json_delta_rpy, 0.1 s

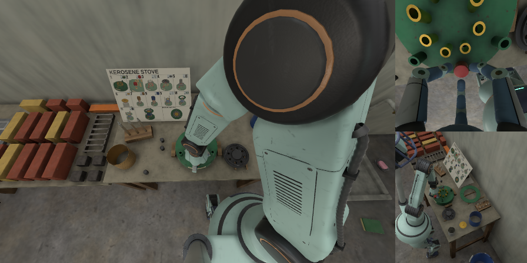R 221 214 94, 1 0 -100, -64 -77 0, 37, tips 0 -27 146, 23 13 146, -23 13 147. Base. Head 0 62. Camera 35 210 747, 46 0 -89, 0 -100 0

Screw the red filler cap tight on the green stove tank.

{}
